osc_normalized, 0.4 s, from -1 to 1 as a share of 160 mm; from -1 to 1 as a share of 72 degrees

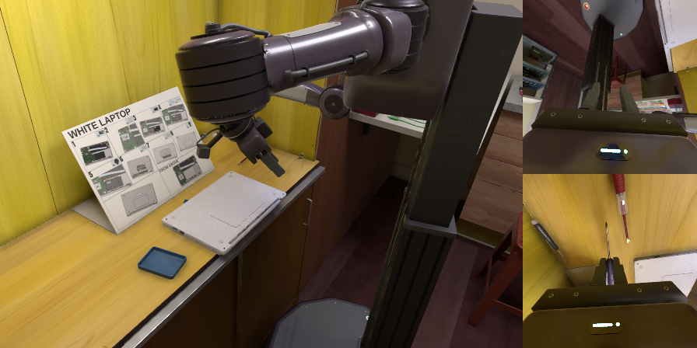R 514 -290 885, 10 10 -99, -92 38 -5, 12. L 251 146 1046, -54 -35 -77, 54 -84 0, 36. Base. Camera 85 884 1501, 22 -82 -54, -96 -29 5

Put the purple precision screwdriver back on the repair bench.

[0.213, -0.480, -0.233, -0.057, 0.034, 0.037, 0.86, 0.000, -0.002, 0.000, 0.000, 0.000, 0.000, 0.34, 0.000, 0.000, 0.000]
